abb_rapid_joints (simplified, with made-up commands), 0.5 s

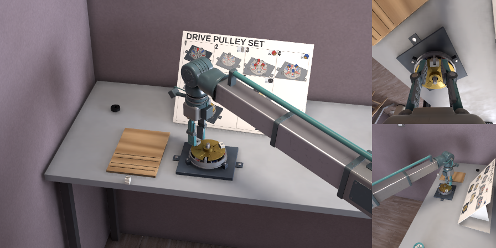R joints 36 94 196 190 0 -94 -8, 735 -496 74, 0 0 -100, -47 -88 0, 28. Torso joints 525. Base. Camera 457 972 1185, 17 -80 -58, -98 -20 0
MoveAbsJ [35.9,94.5,195.8,190.4,-0.1,-94.1,-7.9], v10, fine, tool0;
g_MoveTo 28.1;
Set_torso [525.0];
Set_base [0.0,0.0,0.0];

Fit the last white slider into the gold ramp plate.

MoveAbsJ [29.1,94.8,189.8,184.4,-11.5,-88.5,-29.7], v100, fine, tool0;
Set_base [-0.1,0.0,0.0];
